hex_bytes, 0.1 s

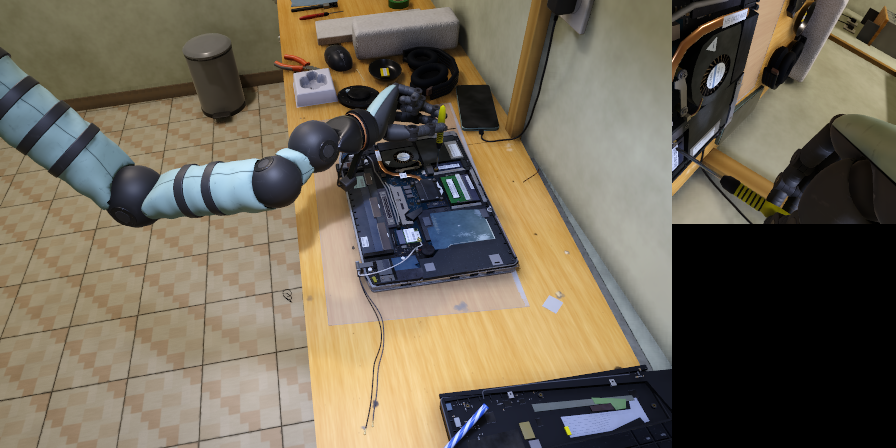R 132 486 680, 98 17 1, -1 3 100, 4, tips 15 35 124, 21 55 125, 5 54 125, -12 43 56, -28 40 51. Base. Camera 610, -6 73 69, 100 8 0

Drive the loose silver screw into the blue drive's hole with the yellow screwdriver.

8017FB8067158087D2FFF800800800800800800800800800800800800800800800800800800
